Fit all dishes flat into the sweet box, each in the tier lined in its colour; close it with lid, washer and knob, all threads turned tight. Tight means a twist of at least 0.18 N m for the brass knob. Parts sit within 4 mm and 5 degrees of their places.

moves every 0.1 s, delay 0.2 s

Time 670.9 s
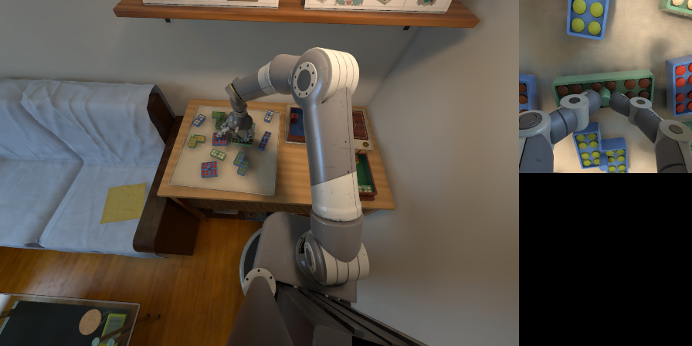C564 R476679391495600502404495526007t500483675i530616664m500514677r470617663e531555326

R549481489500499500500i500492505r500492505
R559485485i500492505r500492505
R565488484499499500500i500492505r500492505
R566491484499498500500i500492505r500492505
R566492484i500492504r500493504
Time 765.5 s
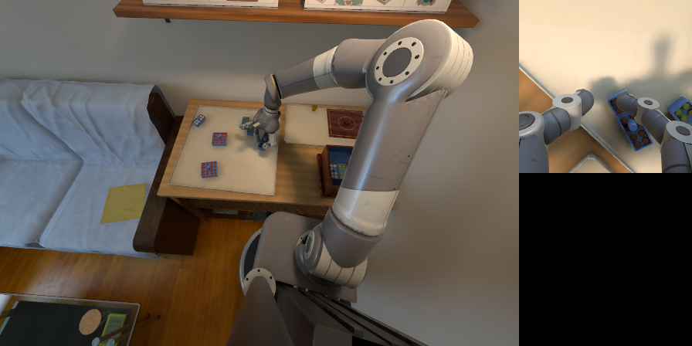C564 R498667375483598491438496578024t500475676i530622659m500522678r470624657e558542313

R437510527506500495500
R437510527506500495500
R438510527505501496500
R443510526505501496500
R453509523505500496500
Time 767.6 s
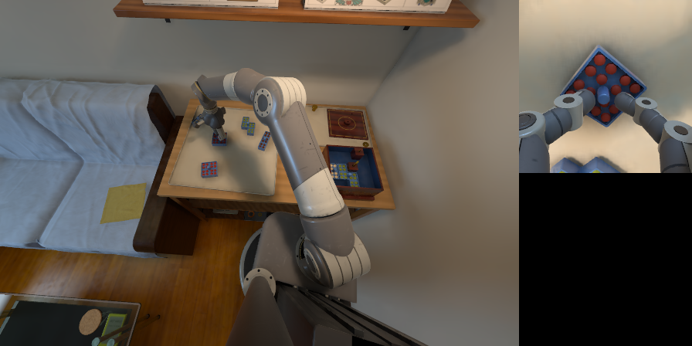C564 R444683397497600504439495579017t500478676i530622660m500518678r470624657e511573332

R500501500t500505500m500494500
Rt500504499i500503497m500493497
Rt500512495i500500499m500480490r500497503
R499501500t500520490i500496503m500469482r500493506
R499500500t500521489i500494505m500467481r500491508
R501492500t500522490i500494504m500466481r500492507
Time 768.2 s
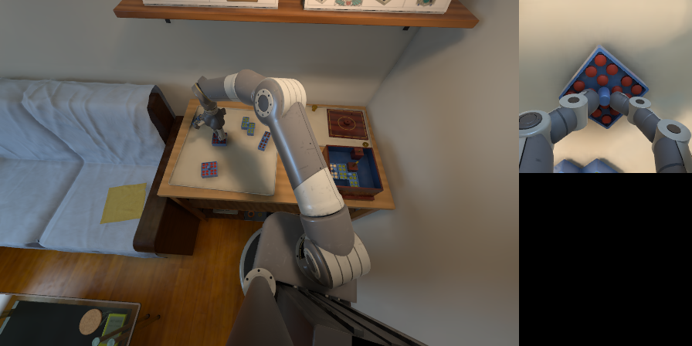C564 R444684397497600504439495579008t500482676i530618662m500513678r470623659e511574332

R503484499t500517493i500495503m500473486r500491506
R512478497t500513495i500495503m500478490r500492506
R523478493t500510496i500492505m500482492r500492505
R540479490500501500500t500513495i500492505m500478490r500493505
R553481485t500515494m500475488r500498501
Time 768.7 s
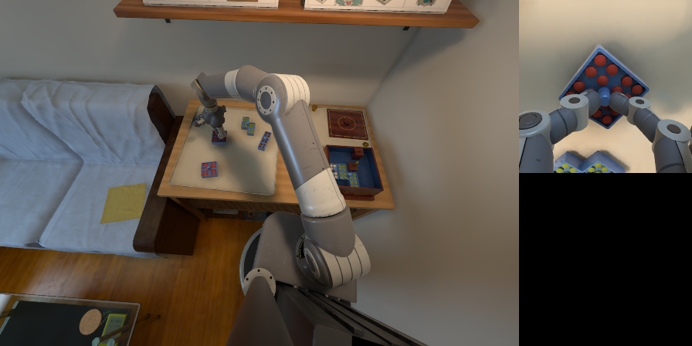C564 R447677396497600504439495579008t500482675i530609669m500513678r470610669e516566330

R562483483499501500500t500518493m500472486
R565484482499501500500t500520491i500498501m500469483
R566485482t500522490m500466481
R566485481499501499500e539472474
R566486482499502499500i500499500
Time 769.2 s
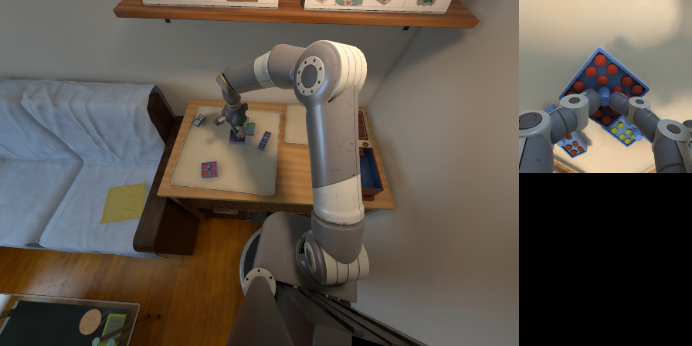C564 R478668388496600505440494580007t500483675i530601674m500513678r470603673e537546319

R566486482i500499500
R567486482499501500500i500498501
R567486482499501500500i500497501
R567487482499502499500
R566488482
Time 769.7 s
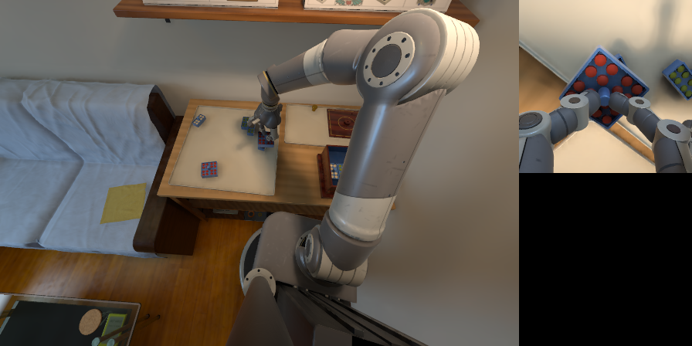C564 R514660378496600505442494581007t500483675i530599675m500513678r470603673e554533301

R566488482i500498501
R566489482499501500500
R565490482
R565491483499501499500
R566494483499502499500
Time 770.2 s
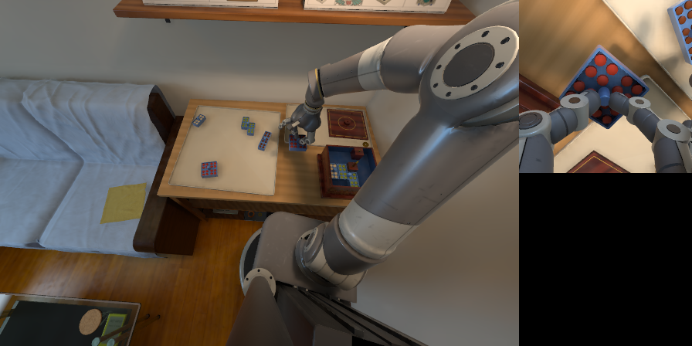C564 R550654369496600505443494582007t500483675i530595676m500513678r470603673e562526285

R563497483
R555499485
R544501488500501499500
R528503492
R513504496
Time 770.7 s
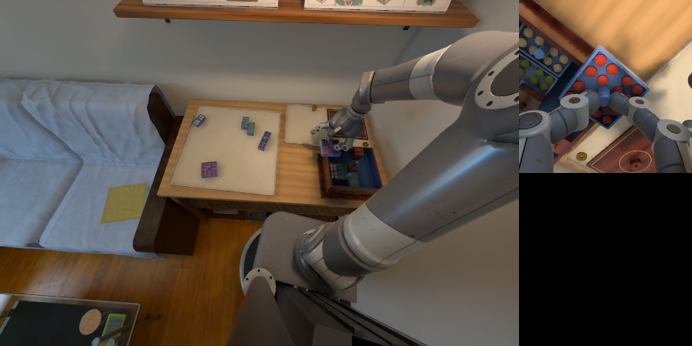C564 R581652360497600504445495583007t500483675i530595676m500513678r470603673e567525279

R504503499
hold
hold
hold
R500501500
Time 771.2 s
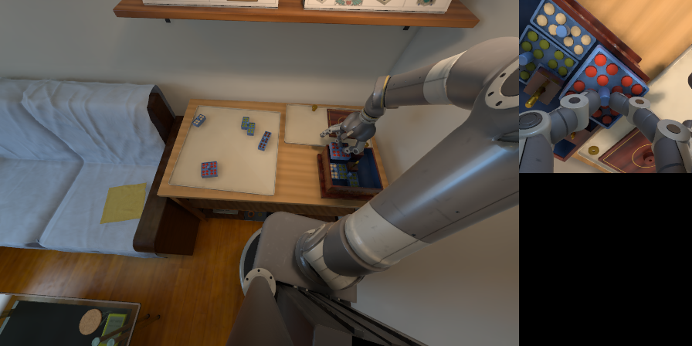C564 R589654358497600504445495584007t500483675i530595676m500513678r470603673e569526279

R500504500e506502501
R501509500499501500500
R501513500
R500516500
R500517499
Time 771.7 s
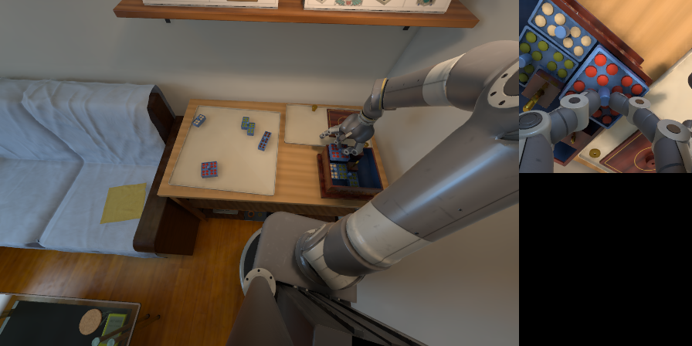C564 R589657358497600503446496584007t500483675i530595676m500513678r470603673e572527281

R500516500
R500514500
R500510500
R500505500
R500502500
